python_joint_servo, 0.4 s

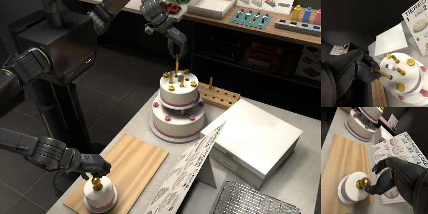R joints 118 77 -122 92 123 -58 -48, 501 -383 1058, 0 0 -100, 61 79 0, 44, tips 13 11 104, 20 67 105, 5 68 105, -8 34 56, -18 32 50. L joints 141 29 -124 102 95 -70 80, 539 119 1225, -1 0 -100, -97 -24 1, 4, tips 13 -30 104, 20 -46 105, 5 -46 105, -8 -35 48, -18 -34 43. Torso joints 768. Base. Camera 949 -733 1811, -37 64 -67, 88 48 -2
right.servo_j([2.061, 1.342, -2.134, 1.606, 2.139, -1.011, -0.843])
right.gripper.move(0.044)
right.move_thumb(0.013, 0.011, 0.104)
right.move_index(0.020, 0.067, 0.105)
right.move_middle(0.005, 0.068, 0.105)
right.move_ring(-0.008, 0.034, 0.056)
right.move_little(-0.018, 0.032, 0.050)
left.servo_j([2.461, 0.502, -2.158, 1.781, 1.662, -1.218, 1.394])
left.gripper.move(0.004)
left.move_thumb(0.013, -0.030, 0.104)
left.move_index(0.020, -0.046, 0.105)
left.move_middle(0.005, -0.046, 0.105)
left.move_ring(-0.008, -0.035, 0.048)
left.move_little(-0.018, -0.034, 0.043)
torso.move(0.768)
base.move(0.000, 0.000, 0.000)

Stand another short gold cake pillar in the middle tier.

left.servo_j([2.446, 0.504, -2.167, 1.798, 1.638, -1.203, 1.417])
left.gripper.move(0.000)
left.move_thumb(0.013, -0.041, 0.101)
left.move_index(0.019, -0.041, 0.103)
left.move_middle(0.005, -0.041, 0.103)
